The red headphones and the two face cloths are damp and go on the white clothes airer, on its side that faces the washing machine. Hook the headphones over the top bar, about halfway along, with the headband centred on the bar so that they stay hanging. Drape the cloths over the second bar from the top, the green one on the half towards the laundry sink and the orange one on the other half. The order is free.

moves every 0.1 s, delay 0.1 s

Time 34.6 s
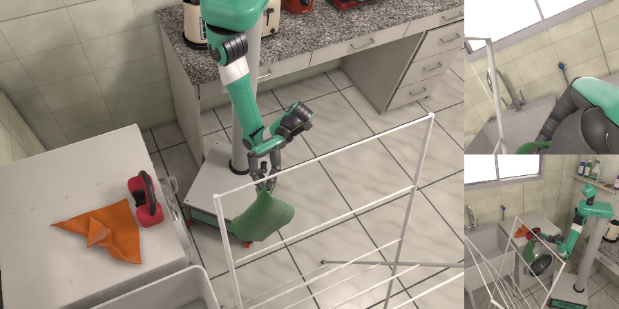C556 R523751393497553415402482492000t527546652i525569653m509555578

hold
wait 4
R502499495
R505499488
R510498477
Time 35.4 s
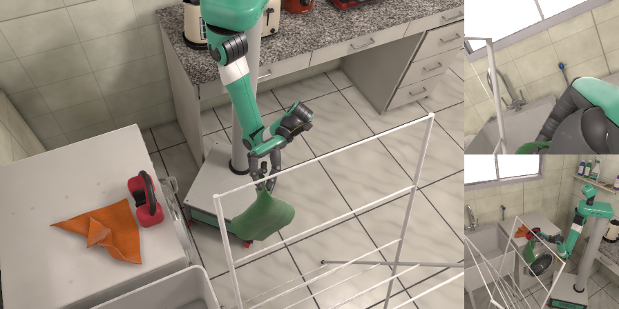C556 R524750391497553415402482492000t527546652i525569653m509555578

R513496468499499501500
R517495460498499502500
R519494456498498501500
R520494453499498501500
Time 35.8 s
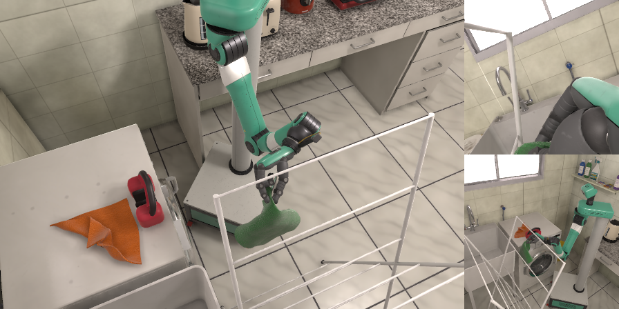C556 R530749376497551414402480492000t527546652i525569653m509555578

R520493453498498501500
R520492453498498501500
R520492454498498501500
R519492455498497501500
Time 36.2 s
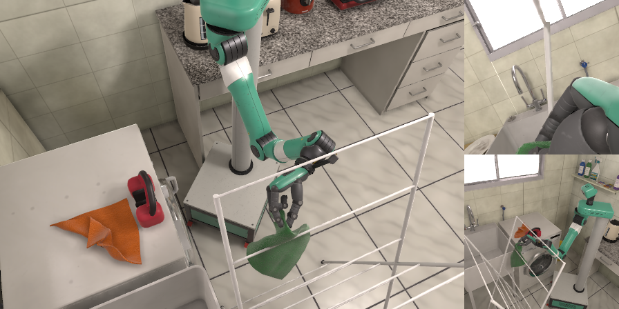C556 R539746355497550413403478490000t527546652i525569653m509555578

R518492457
R518491458499498500500
R519491458499497500500
R518491458499497500500
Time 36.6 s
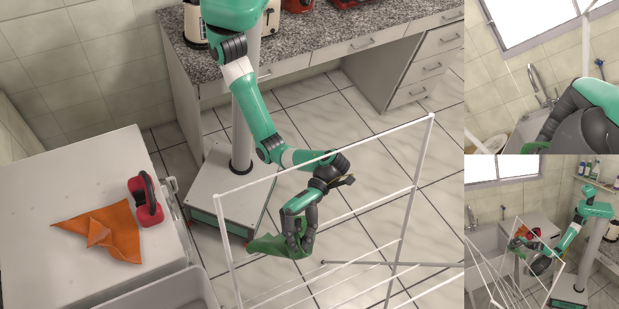C556 R547742335499549413403477488000t527546652i525569653m509555578

R517490459499497500500
R516490462
R515491467499498500500
R511493476499498500500
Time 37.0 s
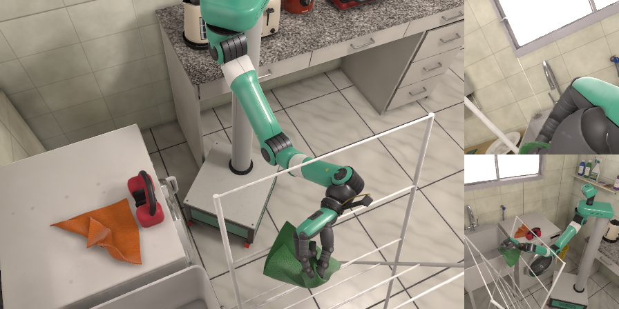C556 R554738318501548412404477486000t527546652i525569653m509555578

R507495486500498500500
R503497493
hold
hold
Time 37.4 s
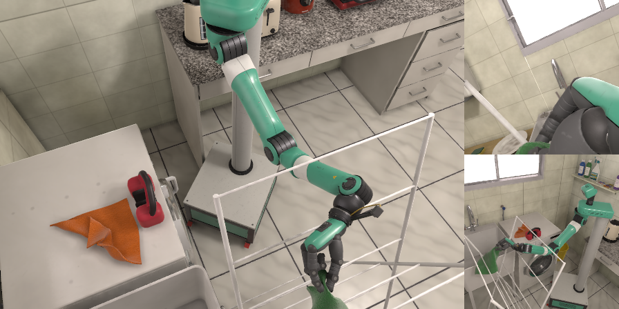C556 R556736312502548413404477485000t527546652i525569653m509555578

hold
hold
hold
hold
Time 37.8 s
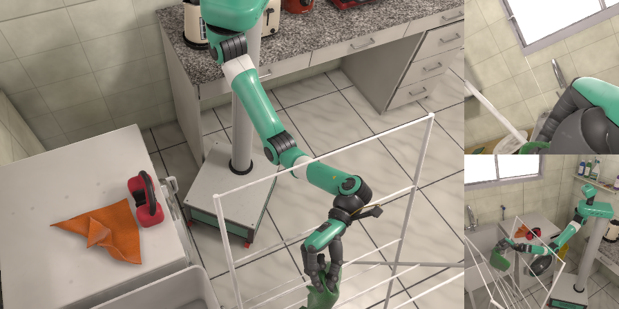C556 R556736312503548412404477484000t527546652i525569653m509555578

hold
hold
hold
hold
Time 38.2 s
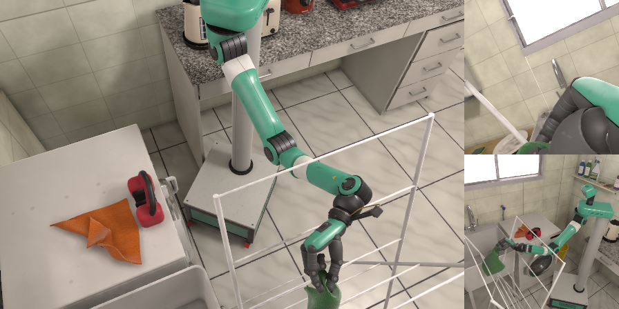C556 R556736312503548412404477484000t527546652i525569653m509555578

hold
hold
hold
hold
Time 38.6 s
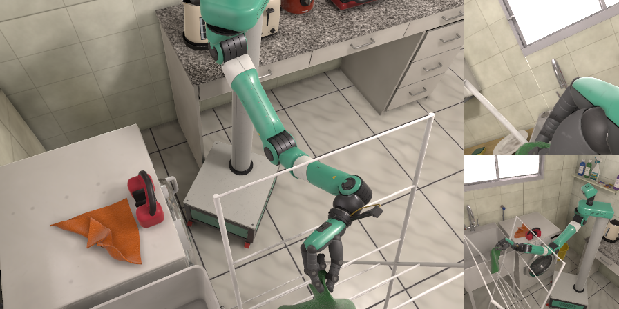C556 R556736312503548412404477484000t527546652i525569653m509555578

hold
hold
hold
hold
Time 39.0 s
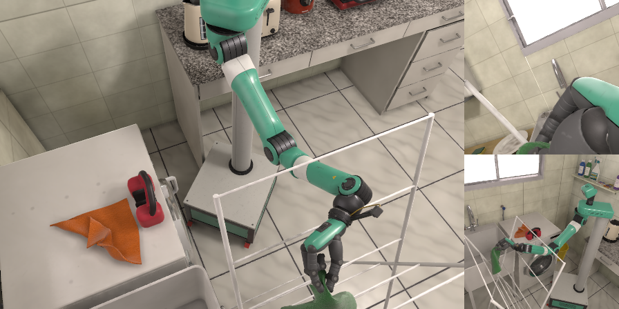C556 R556736312503548412404477484000t527546652i525569653m509555578

hold
hold
hold
hold
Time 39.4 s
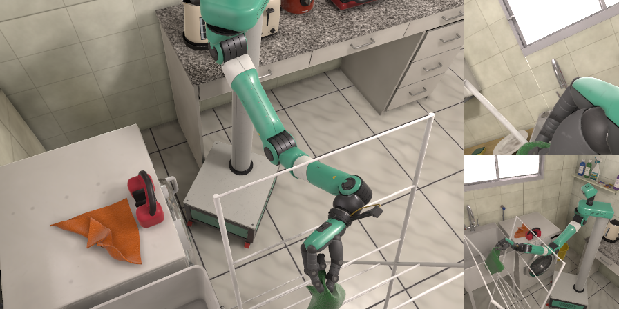C556 R556736312503548412404477484000t527546652i525569653m509555578

hold
hold
hold
hold
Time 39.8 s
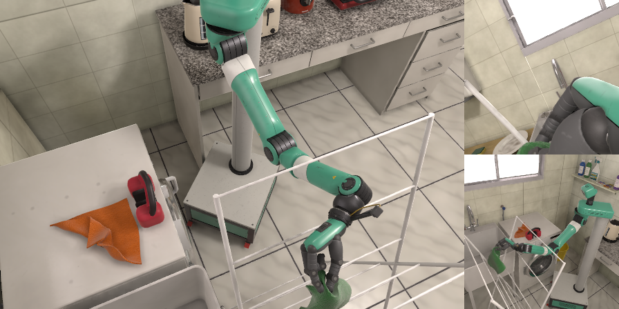C556 R556736312503548412404477484000t527546652i525569653m509555578

hold
hold
hold
hold
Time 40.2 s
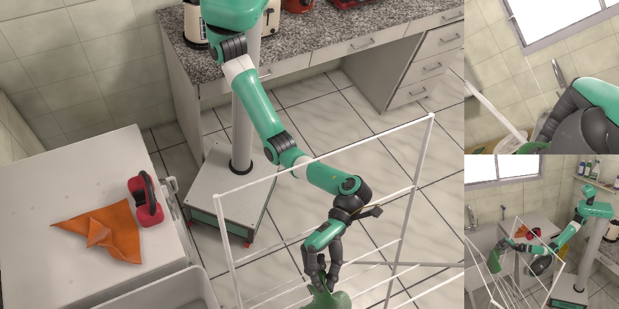C556 R556736312503548412404477484000t527546652i525569653m509555578

hold
hold
hold
hold
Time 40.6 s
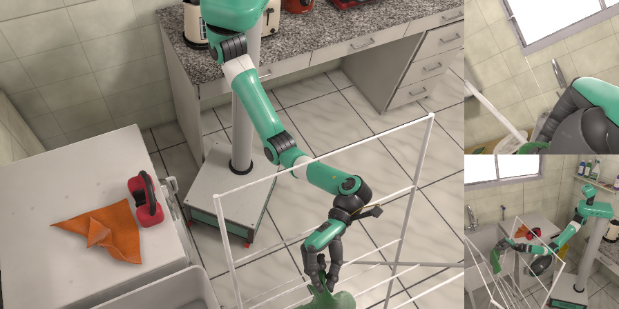C556 R556736312503548412404477484000t527546652i525569653m509555578

hold
R500500501
R498502505
R495505511500499500500
